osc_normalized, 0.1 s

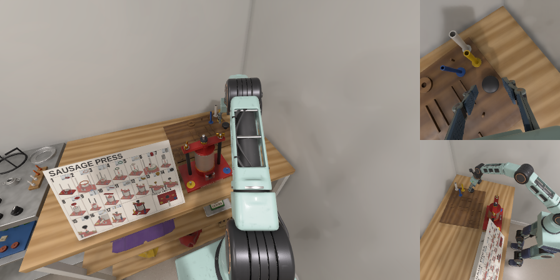R 721 -284 85, 31 -11 -94, -32 -95 0, 68. Base. Camera -3 106 709, 67 -25 -70, -36 -93 0

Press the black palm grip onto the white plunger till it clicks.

[0.000, 0.000, 0.000, 0.000, 0.000, 0.000, 0.01, 0.000, 0.000, 0.000]
